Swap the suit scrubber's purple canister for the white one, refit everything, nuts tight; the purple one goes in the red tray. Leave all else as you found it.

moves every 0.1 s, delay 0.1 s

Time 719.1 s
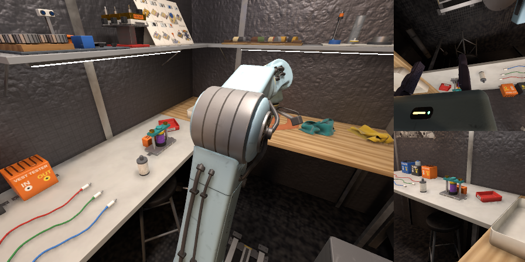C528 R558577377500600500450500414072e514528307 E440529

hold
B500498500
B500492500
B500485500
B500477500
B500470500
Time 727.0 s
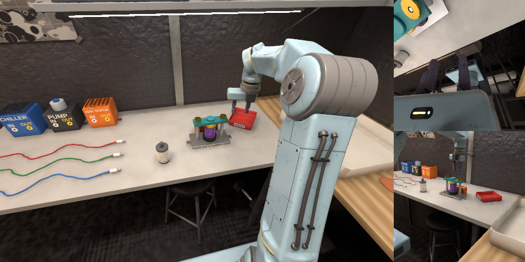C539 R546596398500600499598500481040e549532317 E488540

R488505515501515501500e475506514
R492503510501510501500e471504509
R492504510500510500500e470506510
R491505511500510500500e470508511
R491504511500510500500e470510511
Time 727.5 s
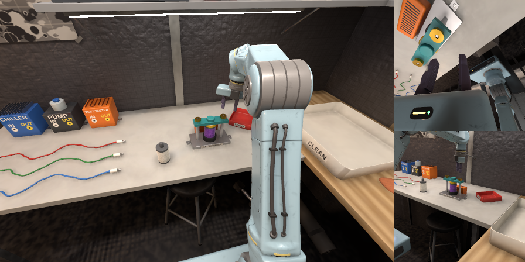C539 R540599405500600500591500458040e534536324 E488540

R491506510500510500500e470511511
R493513508500512500500e467514511
R495518506500512500500e467516511
R498513503500508500500e478511507
R500504501
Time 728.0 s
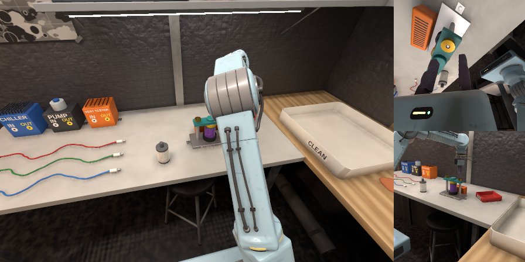C539 R537605408500600500581500441040e518543329 E488540

hold
hold
R500510502e494504504
R501520504e488510508
R499523505e487513509
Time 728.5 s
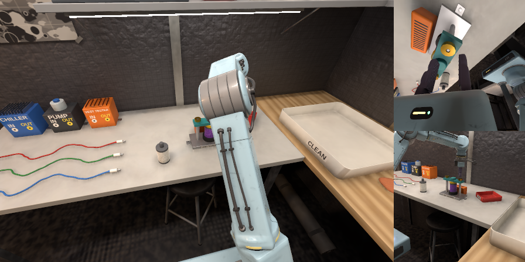C539 R537609409500600500581500441040e515545331 E488540

R500519504e488512509
R500511503
hold
hold
hold
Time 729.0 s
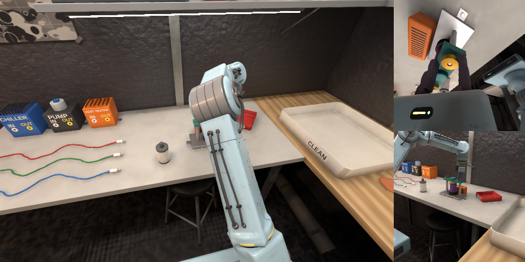C539 R537614411500600500581500441040e512549334 E488540

R499500500500500499460
R498499501e494503500
Re494504501
R499500500
hold
R500500500500499500500
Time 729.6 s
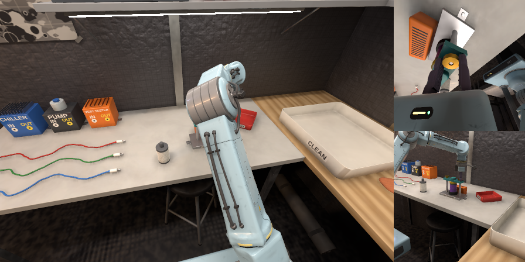C539 R536614411501600500581499441029e510550334 E488540

R500500500500494500500
R501500501500487500500e501500500
R501500502501478500500
R501500503501470500500
R501499504500460501500
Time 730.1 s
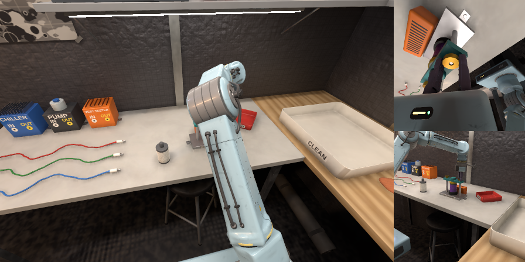C539 R536614412501600500593499463028e513549334 E488540

R500499505500452500500
R499499506501447500500
R498499506500445501500
R496499505500442500500
R495499504501443500500
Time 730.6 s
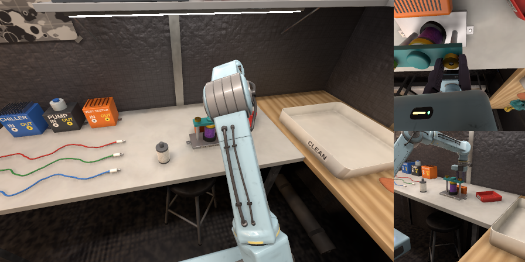C539 R536614415501600500583499555028e522547336 E488540

R494498503501443500500
R494498502500443500500
R494498500500443500500
R494498499501442500500
R494498497501443500500
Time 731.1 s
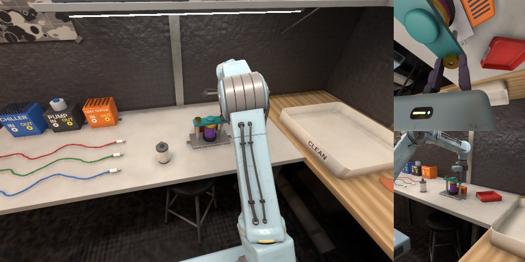C539 R533614416500600500489500599028e529546336 E488540

R494498496501443500500
R496498495501445500500
R497498494501445500500
R498498494501445500500
R499498494500446500500
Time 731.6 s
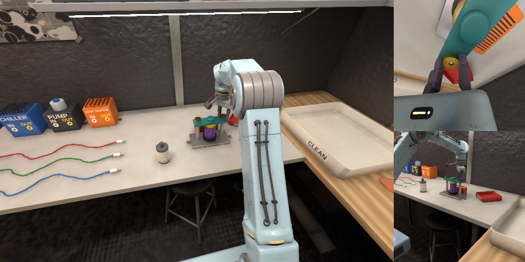C539 R530614414500600500407500537028e535544334 E488540

R500498493500445500500
R502498494501445500500
R503498494501447500500
R504497495501447500500
R504497496501447499500
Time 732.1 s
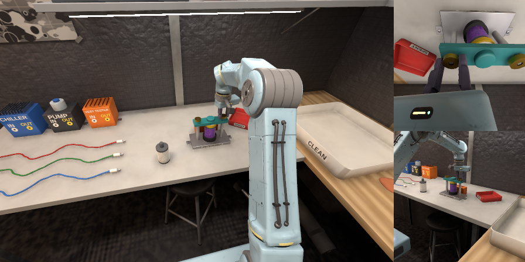C539 R530614411500600500420500440028e542542332 E488540

R505497497501448500500
R505497498501448500500
R506497499501447500500
R506497500501448500500
R505497501501450500500
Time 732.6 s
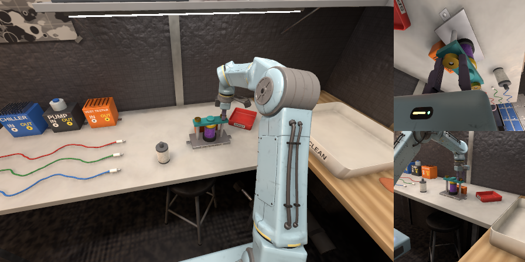C539 R534614409500600499508499400028e550542332 E488540

R505497502501450500500e516504502
R504497503501450500500
R503497504501450501500
R502497504500454501500e514506504
R501497503500462501500e513506504
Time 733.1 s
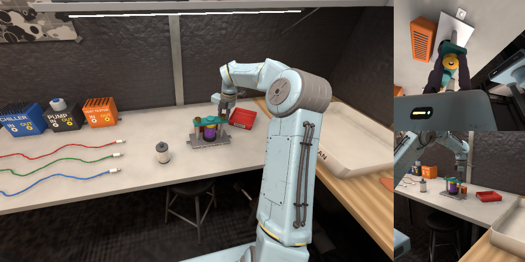C539 R536614411501600500586499448028e557545334 E488540

R501497502500474501500
R500497500500488501500
hold
hold
R501498499500500501510
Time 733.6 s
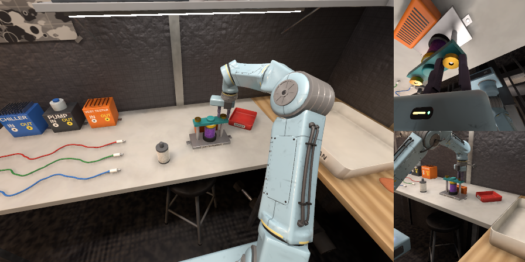C539 R537615412501600500598499478028e559547335 E488540

R502500499500503501509
R502500497500514501500
R501502496500527500500
R498501494500539500500
R496500493500547500500
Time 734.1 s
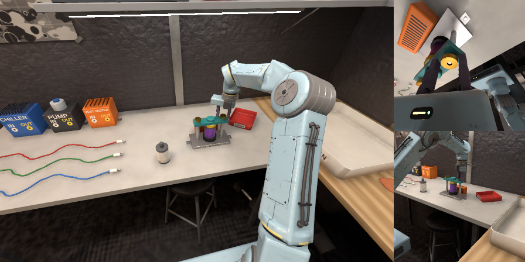C539 R537614411500600500587500451038e557545333 E488540

R494500494500550500500
R493500496500550500500
R492500497500551501500
R492500498500550501500
R492500500500551500500
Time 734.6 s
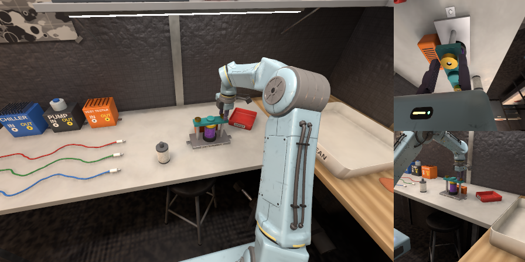C539 R534614409500600500511500401038e550541331 E488540

R492500502500551500500e488500502
R493500503500552500500
R494500505499553500500
R493500506499552500500
R495500507500553500500
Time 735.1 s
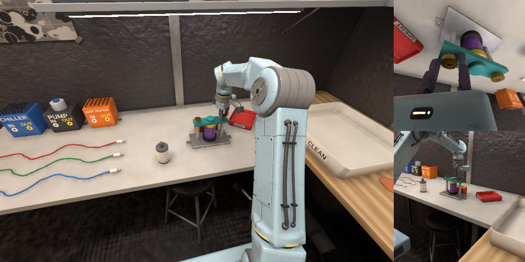C539 R530614410500600500423500437038e542542332 E488540

R497500508500554500500
R499500509500555501500
R501500509500554501500
R503499508499554500500
R504500508499556500500
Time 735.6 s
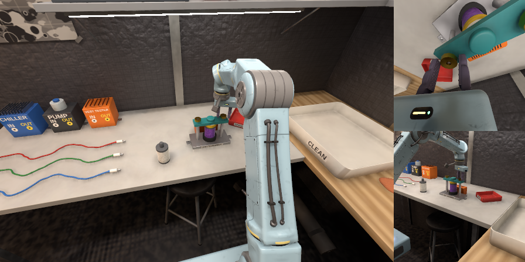C539 R529614415500600500406500534038e535544335 E488540

R505501506500556500500
R507500505500556500500
R508500504499558500500
R509500502499557500500
R509500500500557500500
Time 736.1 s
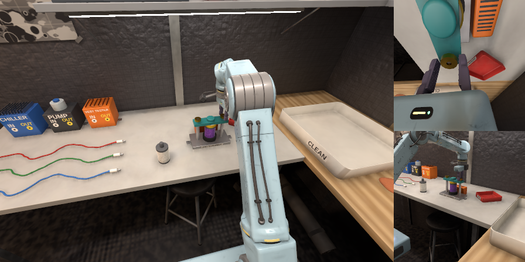C539 R532614418501600500487500599038e529547337 E488540

R509500498500556500500
R508500496500556501500
R507500495500555501500e492499496
R506500493499555500500e491499496
R505500492499556500500
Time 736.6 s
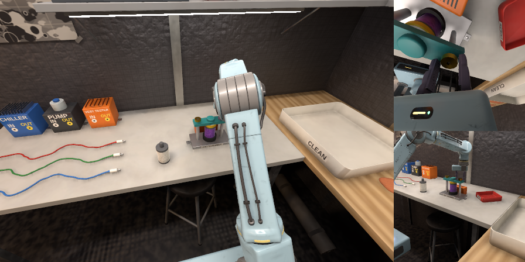C539 R537614416500600500581500559038e523547336 E488540

R502500492500555500500
R501501491500556500500
R499501492499555500500
R497500494499545500500e478507499
R496501496499533500500e475511501
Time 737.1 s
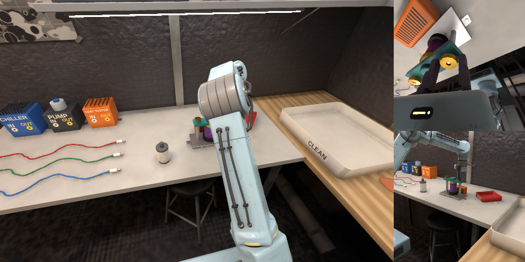C539 R537614411500600500592500461038e513548334 E488540

R497500498500518500500e482508501
hold
hold
hold
hold
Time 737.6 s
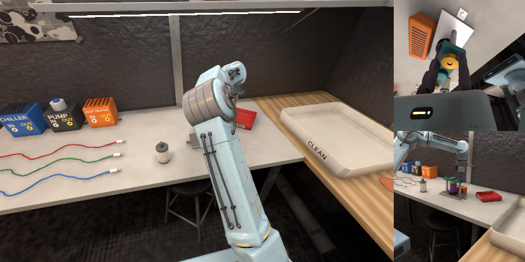C539 R536614411500600500581500441038e509550334 E488540

R500500500500500500462
R499500501
R498500501e496504502
Re495504502
R500500500500497500500
